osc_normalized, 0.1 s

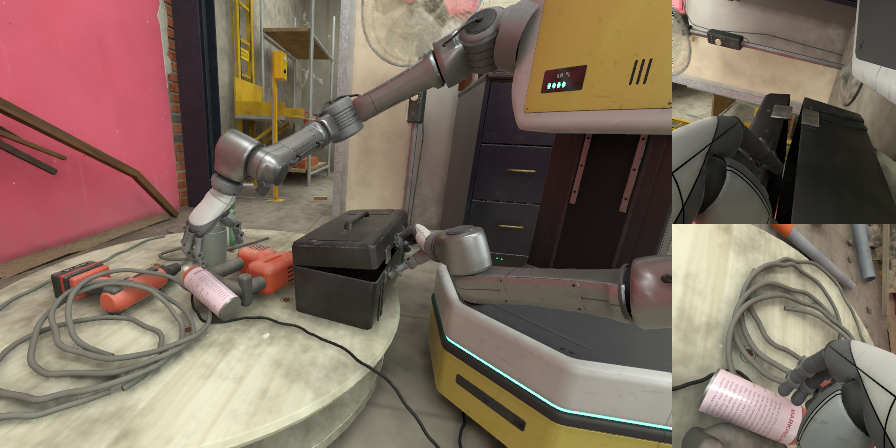R 628 -476 315, -32 -35 -88, 93 7 -36, 78, tips 11 4 134, 25 98 135, 6 98 135, -11 98 131. L 255 -284 292, 22 -72 -66, 70 58 -41, 68, tips 9 10 133, 17 -102 137, 6 -47 81, -11 -43 71. Camera 808 226 579, -56 -79 -27, -82 57 4

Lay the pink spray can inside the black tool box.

[0.092, 0.084, -0.012, -0.065, 0.002, 0.081, -0.51, 0.000, 0.000, 0.000, 0.000, 0.000, 0.000, 0.000, 0.000, 0.000, 0.000, 0.000, 0.000, 0.000, 0.000, 0.000, 0.000, 0.000, 0.000, -0.32, 0.000, 0.000, 0.000, 0.000, 0.000, 0.000, 0.000, 0.000, 0.000, 0.000, 0.000, 0.000]
